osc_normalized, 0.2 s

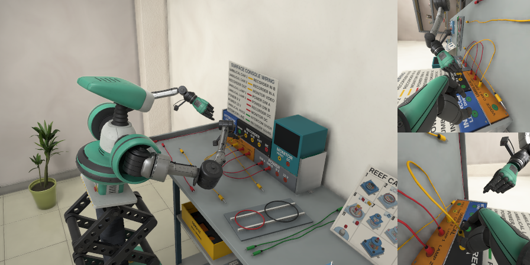R 682 11 129, 75 2 -66, -3 100 -1, 2, tips 15 36 124, 16 60 127, 7 45 63, -10 43 56, -22 42 50. L 649 216 175, 73 -9 -68, 12 99 0, 13, tips 15 -27 125, 16 -67 125, 6 -43 74, -10 -40 66, -22 -39 59. Base. Camera -276 -1354 948, 43 79 -43, 88 -47 0

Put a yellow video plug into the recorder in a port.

[0.046, -0.011, 0.000, -0.010, 0.030, -0.042, 1.00, 0.000, 0.000, 0.000, 0.000, 0.000, 0.000, 0.000, 0.000, 0.000, 0.000, 0.000, 0.000, 0.000, 0.000, 0.000, 0.000, 0.000, 0.000, 0.000, 0.000, 0.000, 0.72, 0.000, 0.000, 0.000, 0.000, 0.000, 0.000, 0.000, 0.000, 0.000, 0.000, 0.000, 0.000, 0.000, 0.000, 0.000, 0.000, 0.000, 0.000]
